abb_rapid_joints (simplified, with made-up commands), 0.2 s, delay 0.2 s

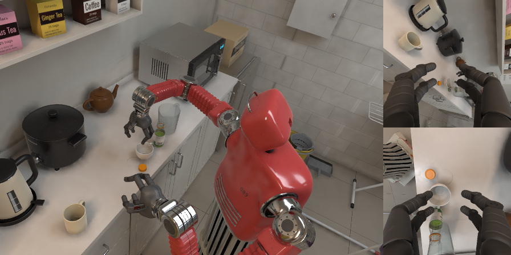R joints 58 77 -43 124 -95 108 -100, 385 -412 165, 5 -10 -99, 78 -61 10, 55, tips 19 -35 147, 18 36 147, -18 36 147, -18 -36 147. L joints 47 10 -18 127 -121 92 -22, 473 -12 317, 41 -81 -42, -18 -52 84, 44, tips 18 30 147, 18 -30 147, -18 -30 147, -18 30 147. Torso joints 482. Camera 564 553 1080, -31 -70 -64, -95 28 16
T_ROB_R: MoveAbsJ [57.8,76.9,-42.5,123.5,-95.0,107.7,-100.1], v10, fine, tool0;
T_ROB_R: g_MoveTo 55.2;
T_ROB_R: Set_thumb [18.7,-35.4,146.9];
T_ROB_R: Set_index [18.4,35.8,146.5];
T_ROB_R: Set_middle [-18.4,35.8,146.9];
T_ROB_R: Set_ring [-18.4,-36.0,146.5];
T_ROB_L: MoveAbsJ [46.5,10.4,-18.4,127.4,-121.2,91.8,-21.8], v10, fine, tool0;
T_ROB_L: g_MoveTo 43.6;
T_ROB_L: Set_thumb [18.4,30.0,146.7];
T_ROB_L: Set_index [18.4,-29.6,146.8];
T_ROB_L: Set_middle [-18.4,-29.6,146.8];
T_ROB_L: Set_ring [-18.4,29.5,146.8];
Set_torso [481.8];

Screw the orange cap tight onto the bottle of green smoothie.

T_ROB_R: MoveAbsJ [50.9,75.0,-46.2,127.6,-96.6,99.2,-114.9], v200, fine, tool0;
T_ROB_R: g_MoveTo 55.6;
T_ROB_R: Set_index [18.4,35.5,146.6];
T_ROB_R: Set_middle [-18.4,35.6,147.0];
T_ROB_R: Set_ring [-18.4,-35.7,146.6];
T_ROB_L: g_MoveTo 43.9;
T_ROB_L: Set_thumb [18.4,30.3,146.7];
T_ROB_L: Set_index [18.4,-29.9,146.9];
T_ROB_L: Set_middle [-18.4,-29.9,146.9];
T_ROB_L: Set_ring [-18.4,29.9,146.9];
